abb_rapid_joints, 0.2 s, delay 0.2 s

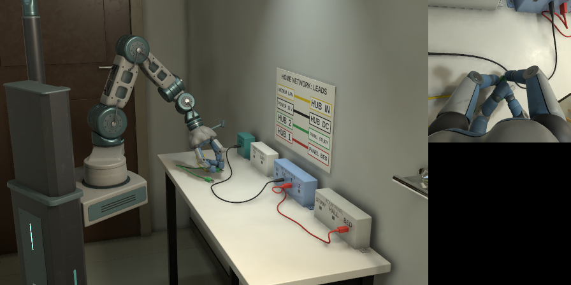R joints -48 65 16 130 31 18 144, 448 -139 42, 4 -53 -85, -100 -7 0, 11, tips 0 -14 157, 27 0 157, 0 16 157, 12 0 137. Torso joints 539. Base. Camera -942 -1349 666, 72 63 -28, 66 -75 0
MoveAbsJ [-47.8,65.3,16.2,129.9,31.2,18.0,144.5], vmax, fine, tool0;
g_MoveTo 10.8;
Set_thumb [0.0,-13.7,157.4];
Set_index [27.5,0.0,156.9];
Set_middle [0.0,16.1,157.5];
Set_ring [11.6,0.0,137.4];
Set_torso [539.1];
Set_base [0.0,0.0,0.0];

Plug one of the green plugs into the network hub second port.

MoveAbsJ [-46.7,66.3,15.1,130.5,30.6,17.5,142.5], vmax, fine, tool0;
g_MoveTo 0.0;
Set_thumb [0.0,-10.2,154.6];
Set_index [22.5,0.0,157.2];
Set_middle [0.0,4.1,152.8];
Set_ring [11.3,0.0,136.9];
Set_base [-0.1,0.0,0.0];
